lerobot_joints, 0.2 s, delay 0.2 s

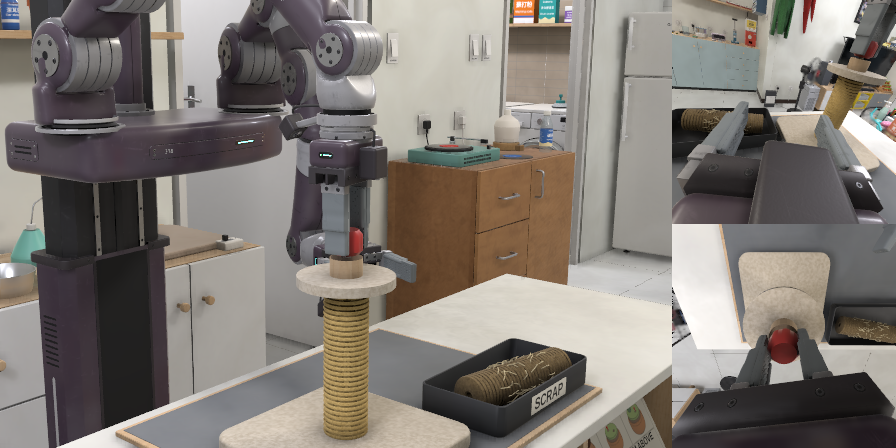R joints -1 48 7 78 0 47 -6, 553 -182 275, 1 0 -100, -13 99 0, 36. L joints -23 55 74 61 -1 -100 0, 466 16 175, 92 -40 -1, -40 -92 1, 90. Torso joints 833. Base. Camera 1158 -997 508, -59 78 -20, 79 61 0
{"right_j1.pos": -0.9, "right_j2.pos": 47.7, "right_j3.pos": 6.7, "right_j4.pos": 78.3, "right_j5.pos": -0.3, "right_j6.pos": 46.8, "right_j7.pos": -6.4, "right_grip.pos": 38, "left_j1.pos": -22.7, "left_j2.pos": 55.0, "left_j3.pos": 74.4, "left_j4.pos": 60.9, "left_j5.pos": -0.8, "left_j6.pos": -99.9, "left_j7.pos": 0.2, "left_grip.pos": 95, "t1.pos": 833.4, "forward.pos": 0.0, "left.pos": 0.0, "turn_left.pos": 0.0}

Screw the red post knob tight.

{"right_j1.pos": -0.7, "right_j2.pos": 47.6, "right_j3.pos": 7.3, "right_j4.pos": 77.7, "right_j5.pos": 0.4, "right_j6.pos": 47.1, "right_j7.pos": 45.9, "right_grip.pos": 28, "left_j1.pos": -22.7, "left_j2.pos": 55.0, "left_j3.pos": 74.4, "left_j4.pos": 60.9, "left_j5.pos": -0.7, "left_j6.pos": -100.0, "left_j7.pos": 0.2, "left_grip.pos": 95, "t1.pos": 833.4, "forward.pos": 0.0, "left.pos": -0.1, "turn_left.pos": 0.0}
